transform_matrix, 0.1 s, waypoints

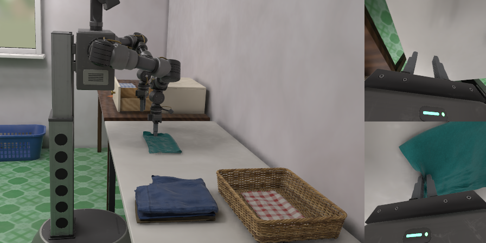R 386 71 14, 0 -6 -100, -1 -100 6, 9. L 346 325 101, 0 -1 -100, -35 -94 1, 39. Base. Camera -23 -2166 666, 24 94 -24, 97 -23 6
right matrix: 1.000 -0.007 -0.002 0.386 -0.007 -0.998 -0.061 0.071 -0.002 0.061 -0.998 0.014; gripper: 0.009
left matrix: 0.936 -0.353 0.001 0.346 -0.353 -0.936 -0.006 0.325 0.003 0.005 -1.000 0.101; gripper: 0.039
base: 0.000 0.000 0.000

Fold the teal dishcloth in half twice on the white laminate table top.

right matrix: 1.000 -0.009 -0.003 0.386 -0.009 -0.998 -0.057 0.069 -0.002 0.057 -0.998 0.012
left matrix: 0.936 -0.353 0.001 0.347 -0.353 -0.936 -0.006 0.325 0.003 0.005 -1.000 0.100
